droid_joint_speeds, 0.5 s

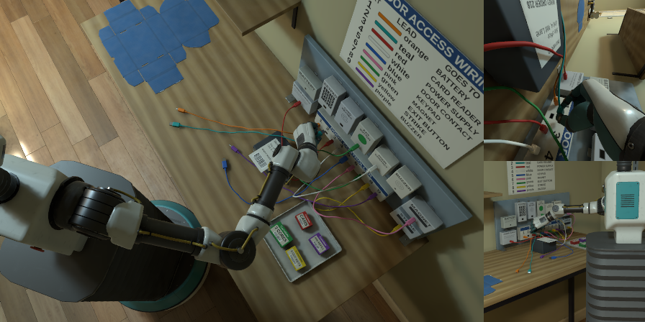R joints 1 64 83 84 -30 -87, 509 -610 95, 59 -49 -64, 63 77 -1, 3, tips 16 34 124, 16 60 126, 6 45 63, -10 43 56, -22 42 51. Torso joints 387. Base. Camera -46 -584 1216, 33 15 -93, 31 -95 -5

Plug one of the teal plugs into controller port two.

[0.19, -0.10, -0.17, 0.07, -0.24, -0.14, 1.00, 0.000, 0.000, 0.000, 0.000, 0.000, 0.000, 0.000, 0.000, 0.000, 0.000, 0.000, 0.000, 0.000, 0.000, 0.000, 0.000, 0.000, 0.000, 0.000]
